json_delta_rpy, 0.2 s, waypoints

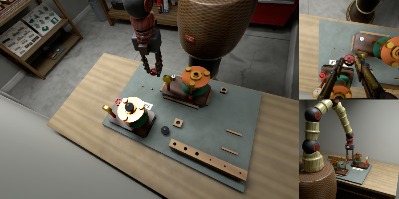R 519 60 194, 1 0 -100, -52 85 -1, 37. Base. Camera 753 421 668, -22 -47 -85, -72 67 -19

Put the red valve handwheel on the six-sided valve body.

{"arm": {"position": {"x": -51.5, "y": 11.8, "z": 1.8}, "rotation": {"roll": 0.3, "pitch": 0.6, "yaw": -6.0}, "grip": 0.22}, "base": {"forward": 0.0, "left": -0.1, "turn_left": 0.0}}
